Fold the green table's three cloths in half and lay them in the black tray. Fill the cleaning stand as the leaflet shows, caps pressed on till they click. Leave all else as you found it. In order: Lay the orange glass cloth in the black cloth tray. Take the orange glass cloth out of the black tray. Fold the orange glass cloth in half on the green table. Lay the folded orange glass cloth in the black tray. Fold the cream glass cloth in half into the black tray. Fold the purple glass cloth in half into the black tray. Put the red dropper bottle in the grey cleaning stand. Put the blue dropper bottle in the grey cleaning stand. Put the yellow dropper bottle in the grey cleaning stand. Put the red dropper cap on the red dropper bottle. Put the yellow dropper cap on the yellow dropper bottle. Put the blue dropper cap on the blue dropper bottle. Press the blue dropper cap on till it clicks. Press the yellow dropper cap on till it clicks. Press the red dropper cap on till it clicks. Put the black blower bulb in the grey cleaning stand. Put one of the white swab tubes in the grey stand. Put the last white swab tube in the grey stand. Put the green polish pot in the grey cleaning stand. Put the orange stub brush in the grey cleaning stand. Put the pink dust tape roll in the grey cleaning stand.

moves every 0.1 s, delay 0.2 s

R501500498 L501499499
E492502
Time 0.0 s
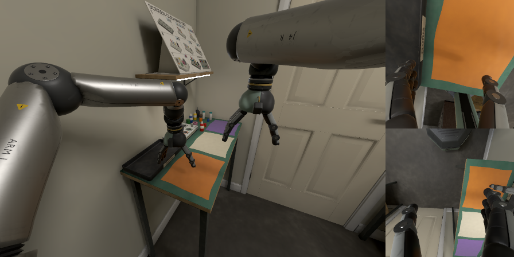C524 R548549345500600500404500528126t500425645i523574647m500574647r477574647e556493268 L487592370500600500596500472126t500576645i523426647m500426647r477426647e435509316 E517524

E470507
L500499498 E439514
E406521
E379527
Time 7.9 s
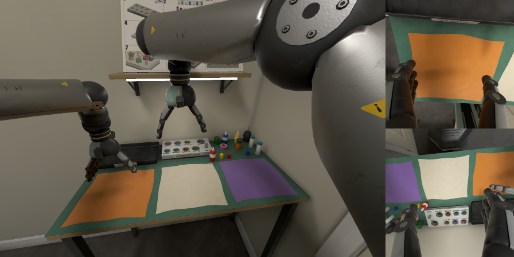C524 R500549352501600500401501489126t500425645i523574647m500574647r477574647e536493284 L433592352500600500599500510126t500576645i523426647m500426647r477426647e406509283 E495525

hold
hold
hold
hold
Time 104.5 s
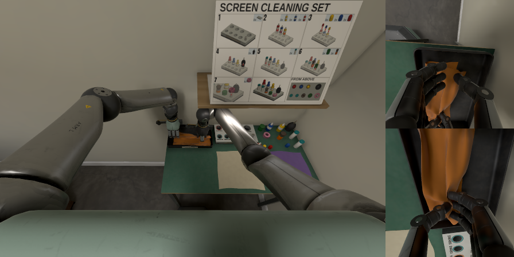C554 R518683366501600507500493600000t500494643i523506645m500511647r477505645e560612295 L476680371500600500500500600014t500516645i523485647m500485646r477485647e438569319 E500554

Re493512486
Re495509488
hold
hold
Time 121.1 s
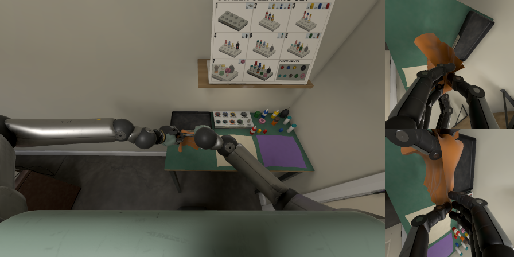C554 R515644345500581559500441581000t500494643i523505646m500511648r477504645e586628265 L486644346541573555472452584000t500504646i523502645m500486649r477497647e383567293 E500554

hold
hold
hold
hold
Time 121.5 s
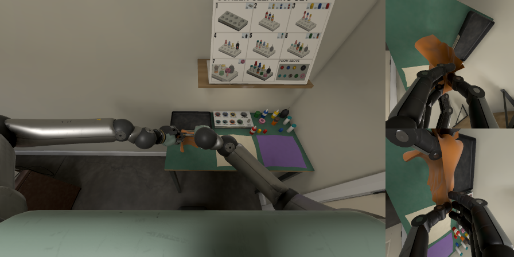C554 R515644345500581559500441581000t500494643i523505646m500511648r477504645e586628265 L486644346541573555472452584000t500504646i523502645m500486649r477497647e383567293 E500554

hold
hold
hold
hold
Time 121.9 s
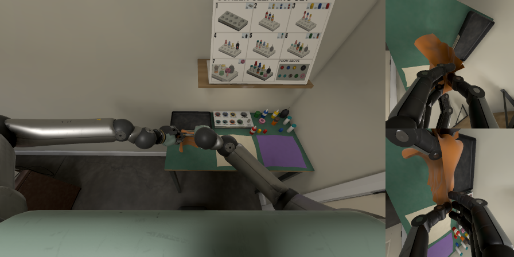C554 R515644345500581559500441581000t500494643i523505646m500511648r477504645e586628265 L486644346541573555472452584000t500504646i523502645m500486649r477497647e383567293 E500554

hold
hold
hold
hold
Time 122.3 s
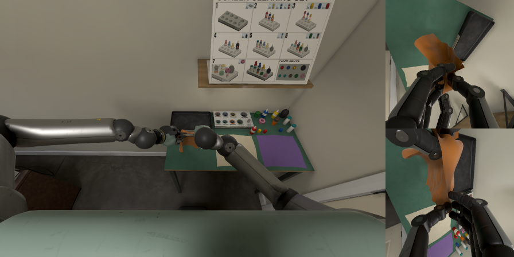C554 R515644345500581559500441581000t500494643i523505646m500511648r477504645e586628265 L486644346541573555472452584000t500504646i523502645m500486649r477497647e383567293 E500554

hold
hold
hold
R498500492 L498500492
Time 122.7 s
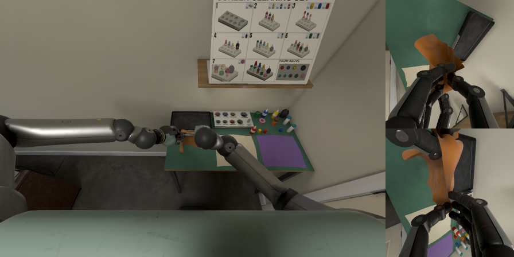C554 R515644345500581559500441581000t500494643i523505646m500511648r477504645e586628265 L486644346541573555472452584000t500504646i523502645m500486649r477497647e383567293 E500554

R496500485 L495500485499501500500
R495500479501500500500 L493499479498501500500
R494501475 L493499475498501500500
R495501476501500500500 L493501476498501500500
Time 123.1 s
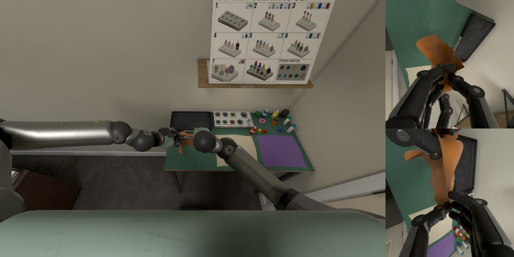C554 R514644341500581559500441581000t500494643i523505646m500511648r477504645e587628264 L485644342542573554473453584000t500504646i523502645m500486649r477497647e382567291 E500554

R496502480 L494501479498502500500
R496502484501500500500 L496501484498502500500
R497503487 L497502487498502500500
R498503489 L497502490498502500500
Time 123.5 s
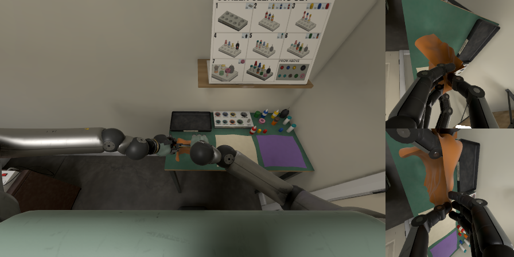C554 R511645332500580560500440580000t500494643i523505646m500511648r477504645e591626266 L482645332542575551475456586000t500504646i523502645m500486649r477497647e378567286 E500554

R499503492501501500500 L498503492498502500500
R501504495 L499504495498502500500
R502507499501500500500 L500506499497502501500
R502511503502500500500 L501510503496502501500
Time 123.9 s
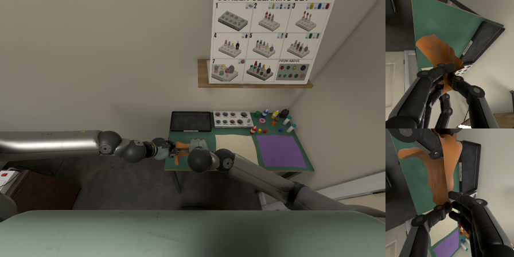C554 R510646328500579562500438579000t500495643i523505646m500511648r477504645e593624269 L481646329544576548477458588000t500504646i523502645m500486649r477497647e376567284 E500554

R503515506502500500500 L503513507496502502500e509499513
R504516508502500500500 L503515509496502503500e510500515
R505516509 L503515509496502503500e511502514
R504515509501500500500 L502514509495503503500e512501514
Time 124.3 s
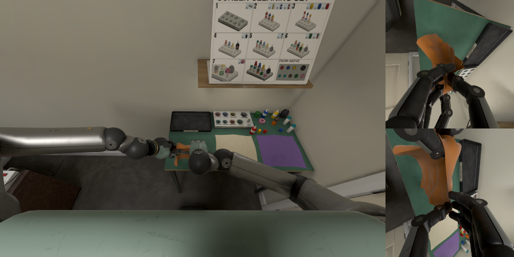C554 R510651330500577564500436577000t500495643i523505646m500511648r477504645e596621274 L482651331543580543480462590000t500504646i523502645m500486649r477498647e378567287 E500554

R503514509501500500500 L502512509495503503500e514499515
R504514509 L502512510495502503500
R504514510501500500500 L502513510495502503500
R503514510 L502512510495503503500
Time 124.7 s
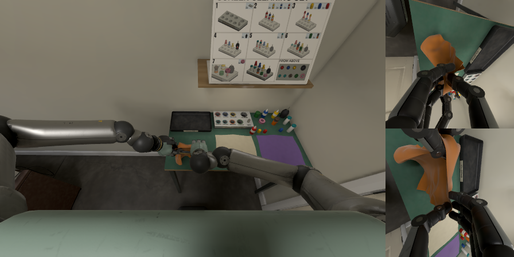C554 R511657334500576565500435576000t500495643i523506646m500511648r477504645e599615280 L482657335541584535484468594000t500503646i523502645m500486649r477498647e383567293 E500554

R503513511 L502511511495503503500
R503513511 L502511511495502503500
R504512511501500500500 L502511511496502504500
R504512511 L502510511496502504500
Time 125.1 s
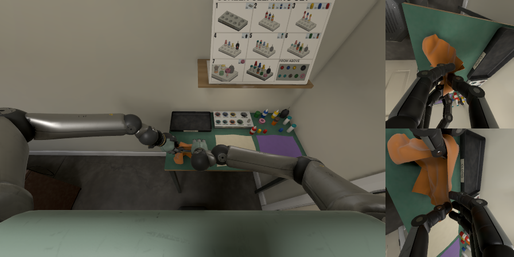C554 R512663338500575566500434575000t500495643i523506646m500511648r477504645e599610286 L483663340538588527489475596000t500503645i523502645m500486649r477498646e389568298 E500554

R504512511501500500500 L502510511495502503500
R503512511 L502511511495502504500
R503512511 L502511511496502505500
R503512511 L503510511497501506500
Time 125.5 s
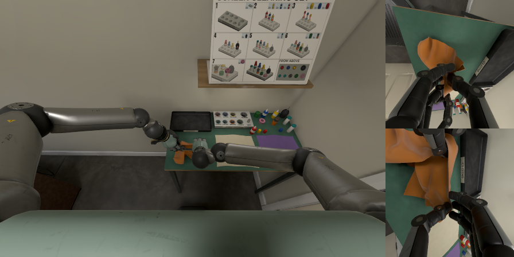C554 R513668343501574567500433574000t500494643i523506646m500511648r477504645e599605292 L484668345534592519493482598000t500503645i523502645m500486649r477499646e396568304 E500554

R503511511 L503510511497501507500
R503511511 L502510511498501507500
R503511511e496493509 L503511511498501507500
R503510512 L503510511497501507500
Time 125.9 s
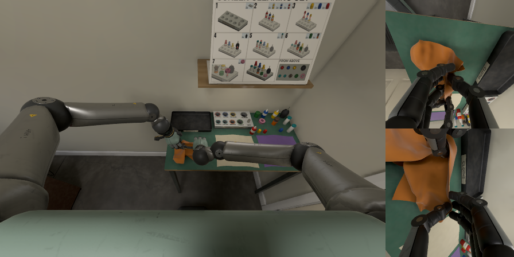C554 R514673349501574567500433574000t500495643i523506646m500511648r477504645e598603295 L485673350526596514496487599000t500503645i523502645m500486649r477499646e406569310 E500554

R503509512 L503509512497500507500
R503509511 L503509512498500507500
R503509511 L502509512498501507500
R503508512 L502507512498501506500
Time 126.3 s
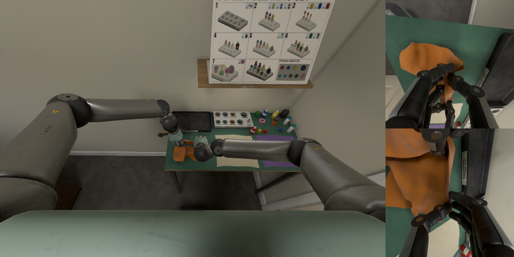C554 R515678354501574567500433574000t500495643i523505646m500511648r477504645e596600298 L486678355516598509498491600000t500503645i523502645m500486649r477499646e418570314 E500554

R503507513 L502507513499500505500
R502507513 L503507514500500505500
R502507512 L502506513500500505500
R502506512 L502505513500500504500
